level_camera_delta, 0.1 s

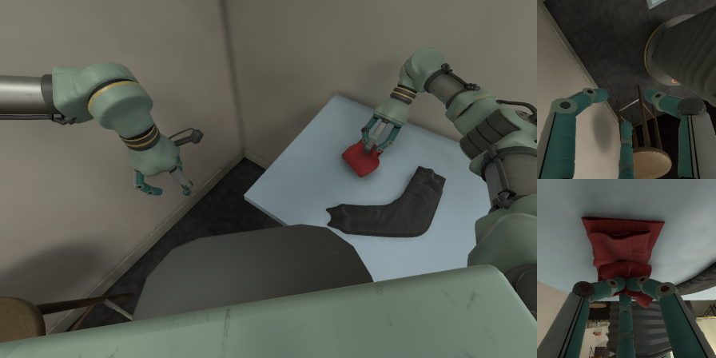R 309 496 443, -36 82 -44, 40 -28 -87, 5, tips 0 -10 145, 7 4 143, -11 5 145. L -227 433 275, -1 100 0, 86 0 -52, 60, tips 0 38 147, 33 -19 147, -33 -19 147. Base. Head -8 56. Camera 1364, 0 83 55, 100 0 0

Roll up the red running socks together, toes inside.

R502504501497499502495t500509495i490494493m515493491 L500500500500500500500t500500500i500500500m500500500 B500500500 E499500
